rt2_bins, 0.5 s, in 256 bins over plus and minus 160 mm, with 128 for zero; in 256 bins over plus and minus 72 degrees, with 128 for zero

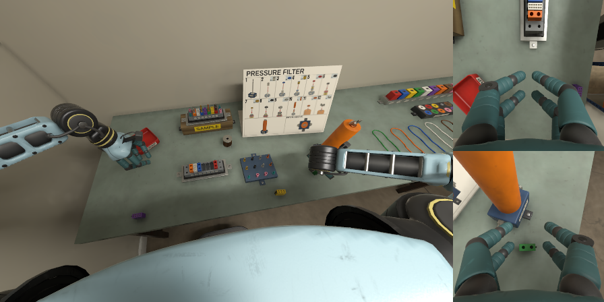R 317 -451 74, 21 -61 -76, -94 -33 0, 48, tips 19 -32 131, 19 32 131, -19 32 131, -19 -32 131. L 428 232 141, 0 -25 -97, -100 2 0, 9, tips 19 13 131, 19 -12 131, -19 -13 131, -19 13 131. Base. Head -11 58. Camera 120 -13 616, 52 -10 -85, -19 -98 0

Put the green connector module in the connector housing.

0 129 129 111 128 128 127 144 128 128 128 128 128 128 128 128 128 128 128 128 128 128 128 128 128 128 235 128 128 128 128 128 128 128 128 128 128 128 128 128 128 128 128 128
